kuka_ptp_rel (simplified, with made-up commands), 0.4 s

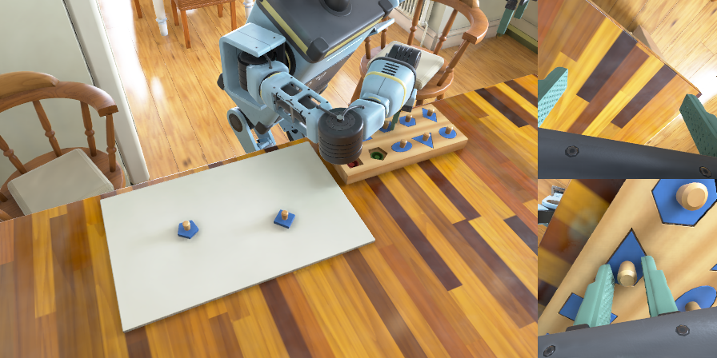R joints 120 18 -83 120 -85 95 -11, 355 -21 53, 0 0 -100, 92 40 0, 28. L joints 154 62 -97 93 109 -114 34, 463 401 245, 0 0 -100, 0 100 0, 110. Torso joints 394. Base. Camera 748 -935 853, -46 49 -74, 73 68 0

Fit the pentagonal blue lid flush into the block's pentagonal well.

R: PTP_REL {A1 1.99, A2 0.46, A3 2.33, A4 -0.34, A5 3.13, A6 1.64, A7 0.16}
R: GRIP(33.1)
L: PTP_REL {A1 0.02, A2 0.01, A3 0.01, A4 0.06, A5 0.02, A6 -0.01, A7 0.05}
